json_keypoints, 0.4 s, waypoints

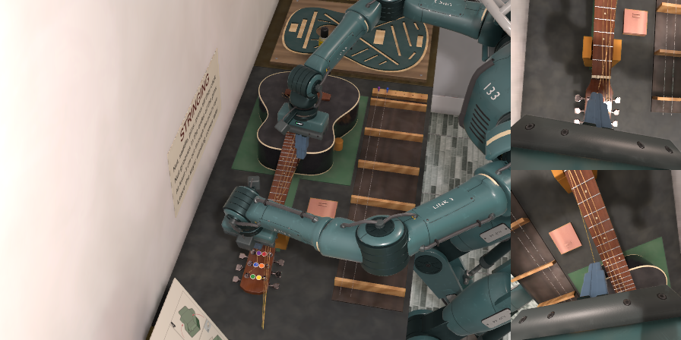R 508 -38 831, 1 2 -100, 98 -19 1, 0. L 553 244 807, -4 -37 -93, -99 16 -2, 0. Base. Camera 284 1339 2086, 17 -71 -69, -98 -22 -2
{"right": {"points": [506.9, -40.7, 951.1, 498.5, -35.8, 831.1, 518.1, -39.5, 831.2]}, "left": {"points": [557.9, 288.4, 918.5, 543.3, 245.4, 807.0, 563.0, 242.2, 807.5]}, "base": [0.0, 0.0, 0.000]}

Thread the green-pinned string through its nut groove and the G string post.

{"right": {"points": [503.6, -56.4, 951.1, 494.9, -51.7, 831.0, 514.9, -55.3, 831.2]}, "left": {"points": [555.1, 273.5, 921.8, 541.5, 230.2, 810.3, 561.2, 227.2, 810.9]}, "base": [-0.1, -0.1, 0.000]}
